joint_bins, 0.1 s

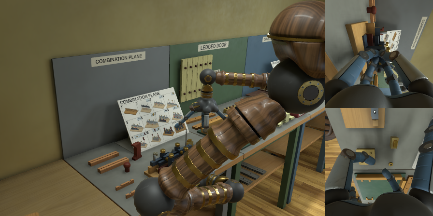R joints 33 68 -84 83 67 -92 87, 757 -147 114, 0 1 -100, 79 -62 0, 34, tips 0 -27 163, 145 0 159, 0 27 162, -145 0 158. L joints 56 49 -141 112 -56 -91 -27, 611 143 69, 99 11 -6, -4 71 70, 1, tips 0 10 180, 11 0 181, 0 -10 181, -12 0 180. Torso joints 395. Base. Camera -248 854 728, 76 -55 -33, -58 -81 1

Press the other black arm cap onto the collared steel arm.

128 128 128 128 128 128 128 45 128 128 128 128 128 128 128 128 128 128 128 128 128 129 130 127 129 130 128 0 128 128 128 128 128 128 128 128 128 128 128 128 128 128 128 128
